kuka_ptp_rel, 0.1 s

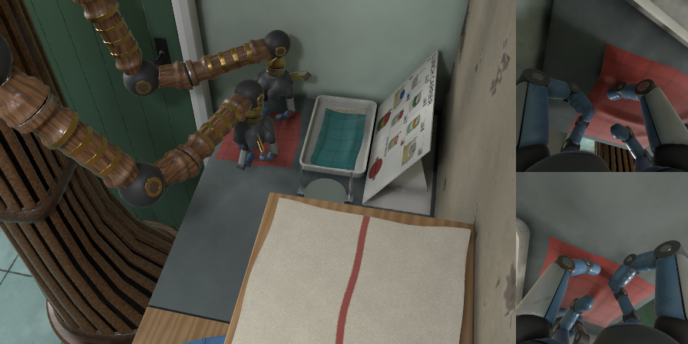R joints 2 28 -66 80 28 -86 -95, 519 182 829, 1 11 -99, -93 37 3, 30, tips 0 -17 172, 34 0 132, -1 32 180, -34 0 132. L joints -17 8 37 93 -5 -105 134, 541 376 826, -10 -3 -99, 91 -42 -7, 41, tips 0 27 172, 34 0 132, 0 -34 179, -34 0 132. Torso joints 541. Base. Camera 760 -1027 2155, -13 65 -75, 99 13 -6

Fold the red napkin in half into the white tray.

R: GRIP(14.0)
R: SET_thumb({thumb_x 0.0, thumb_y -1.0, thumb_z 0.7})
R: SET_middle({middle_x 0.1, middle_y -1.2, middle_z 0.1})
L: GRIP(47.3)
